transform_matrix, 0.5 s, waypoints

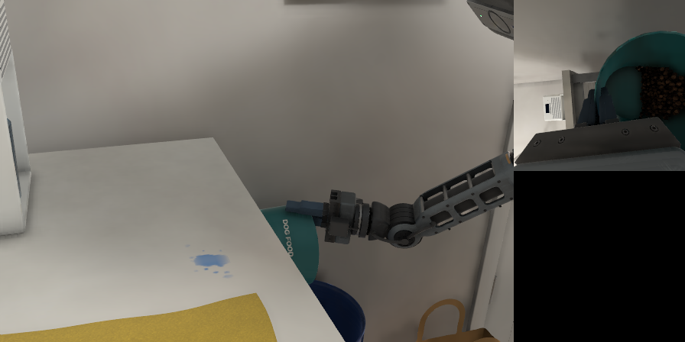R 863 -218 661, 94 34 6, 8 -4 -100, 9. Camera 438 744 1219, 42 -81 -41, -88 -47 2
matrix: 0.339 0.080 0.937 0.863 -0.938 -0.045 0.343 -0.218 0.069 -0.996 0.059 0.661; gripper: 0.009

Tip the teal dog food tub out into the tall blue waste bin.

matrix: 0.338 0.239 0.910 0.839 -0.941 0.114 0.319 -0.245 -0.028 -0.964 0.263 0.660; gripper: 0.000
